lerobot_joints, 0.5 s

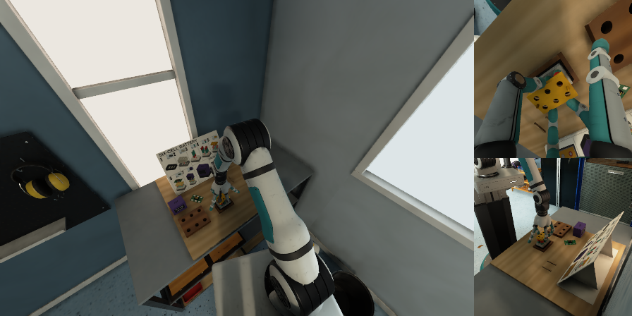R joints -14 44 106 1 31 -9, 554 130 899, -1 0 -100, 92 39 -1, 50, tips 0 -33 146, 95 -31 143, 19 27 146, -19 27 145, -95 -31 143. Torso joints 790. Base. Camera 22 169 1739, 69 -17 -70, -23 -97 0
{"j1.pos": -14.5, "j2.pos": 44.4, "j3.pos": 105.5, "j4.pos": 0.6, "j5.pos": 30.6, "j6.pos": -9.2, "grip.pos": 31, "thumb_x.pos": 0.0, "thumb_y.pos": -32.9, "thumb_z.pos": 146.0, "index_x.pos": 94.7, "index_y.pos": -30.7, "index_z.pos": 143.3, "middle_x.pos": 19.1, "middle_y.pos": 26.5, "middle_z.pos": 145.7, "ring_x.pos": -19.2, "ring_y.pos": 26.6, "ring_z.pos": 145.4, "little_x.pos": -95.1, "little_y.pos": -30.5, "little_z.pos": 143.2, "t1.pos": 789.6, "forward.pos": 0.0, "left.pos": 0.0, "turn_left.pos": 0.0}

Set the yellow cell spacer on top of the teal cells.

{"j1.pos": -14.4, "j2.pos": 45.5, "j3.pos": 105.3, "j4.pos": 0.5, "j5.pos": 29.9, "j6.pos": -9.1, "grip.pos": 22, "thumb_x.pos": 0.0, "thumb_y.pos": -25.2, "thumb_z.pos": 143.1, "index_x.pos": 99.5, "index_y.pos": -32.1, "index_z.pos": 139.8, "middle_x.pos": 17.1, "middle_y.pos": 20.5, "middle_z.pos": 143.7, "ring_x.pos": -18.2, "ring_y.pos": 20.6, "ring_z.pos": 144.4, "little_x.pos": -99.5, "little_y.pos": -32.6, "little_z.pos": 140.3, "t1.pos": 789.6, "forward.pos": 0.0, "left.pos": 0.0, "turn_left.pos": 0.0}
